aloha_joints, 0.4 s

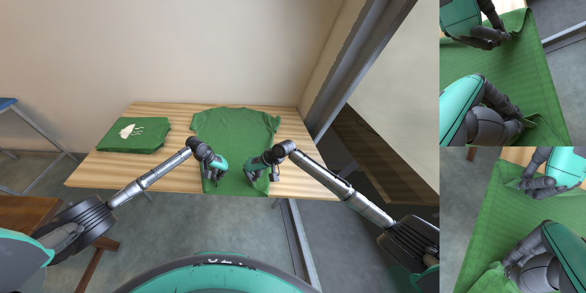R joints 31 37 -47 94 61 -69 -37, 429 -125 838, -6 -19 -98, 29 94 -20, 0, tips 14 45 123, 22 53 126, 2 50 127, -12 47 121, -28 49 109. L joints 32 23 -49 90 49 -72 -29, 430 37 836, -6 20 -98, -31 93 21, 0, tips 16 -42 125, 22 -52 126, 5 -50 126, -13 -47 122, -28 -49 109. Torso joints 354. Base. Head 3 46. Camera 94 4 1411, 67 4 -74, 5 -100 0
[0.562, 0.407, -0.858, 1.569, 0.860, -1.255, -0.510, 0.00, 0.016, -0.042, 0.125, 0.022, -0.052, 0.126, 0.005, -0.050, 0.126, -0.013, -0.047, 0.122, -0.028, -0.049, 0.109, 0.541, 0.647, -0.827, 1.644, 1.056, -1.202, -0.638, 0.00, 0.014, 0.045, 0.123, 0.022, 0.053, 0.126, 0.002, 0.050, 0.127, -0.012, 0.047, 0.121, -0.028, 0.049, 0.109, 0.354, 0.000, 0.000, 0.000, 0.051, 0.798]

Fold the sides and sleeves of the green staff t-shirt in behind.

[0.566, 0.391, -0.867, 1.546, 0.844, -1.249, -0.503, 0.00, 0.021, -0.084, 0.098, 0.018, -0.025, 0.112, 0.005, -0.037, 0.118, -0.012, -0.048, 0.122, -0.028, -0.049, 0.109, 0.544, 0.631, -0.837, 1.625, 1.038, -1.200, -0.629, 0.00, 0.021, 0.083, 0.099, 0.018, 0.026, 0.113, 0.006, 0.035, 0.118, -0.012, 0.046, 0.121, -0.028, 0.050, 0.109, 0.354, 0.000, 0.000, 0.000, 0.050, 0.798]
